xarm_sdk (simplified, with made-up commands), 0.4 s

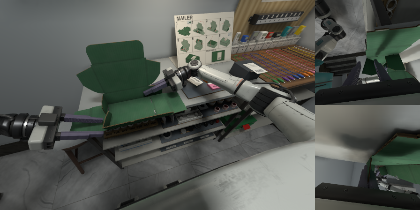R 547 -94 39, 2 94 -34, -100 2 1, 3. L 414 122 35, 2 -85 -53, 100 1 2, 51. Base. Head -18 49. Camera 144 -24 407, 62 -20 -76, -31 -95 0
right.set_servo_cartesian([547.1, -94.5, 38.7, 179.0, 70.3, -92.2])
right.set_gripper_position(17)
left.set_servo_cartesian([413.8, 122.0, 35.0, 178.0, 57.8, 89.0])
left.set_gripper_position(337)
base.move(0.0, 0.0, 0.0)
head.move(-17.9, 49.1)

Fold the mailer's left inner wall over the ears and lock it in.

right.set_servo_cartesian([546.9, -94.7, 38.3, 179.8, 69.9, -91.3])
right.set_gripper_position(2)
left.set_servo_cartesian([358.7, 204.8, 14.9, 173.8, 58.9, 89.0])
left.set_gripper_position(464)
base.move(0.0, -0.1, 0.0)
